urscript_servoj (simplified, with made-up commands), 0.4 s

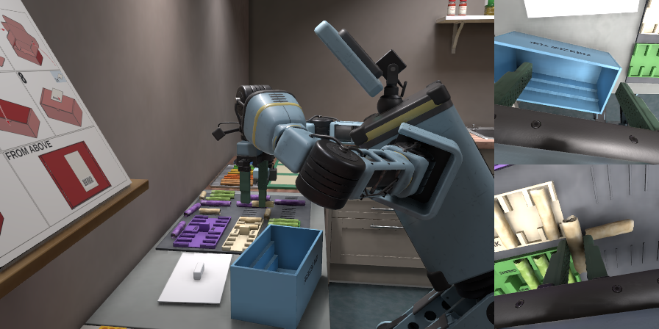R joints 119 22 -89 93 88 -91 61, 519 -68 73, 0 -1 -100, 18 -98 1, 20. L joints 140 73 -83 119 108 -108 50, 401 358 230, 0 0 -100, 0 -100 0, 110. Torso joints 355. Base. Camera 53 1369 519, 33 -92 -21, -94 -34 0
right: servoj([2.0776, 0.3819, -1.5455, 1.6295, 1.5423, -1.5935, 1.0620])
right: rq_move(210)
left: servoj([2.4359, 1.2675, -1.4476, 2.0821, 1.8817, -1.8917, 0.8711])
left: rq_move(0)
set_torso([0.355])
set_base([0.000, 0.000, 0.0000])

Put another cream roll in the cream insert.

right: servoj([2.0648, 0.1525, -1.5554, 1.3811, 1.5182, -1.5680, 1.0490])
left: servoj([2.4381, 1.2658, -1.4459, 2.0815, 1.8841, -1.8932, 0.8730])
set_torso([0.354])
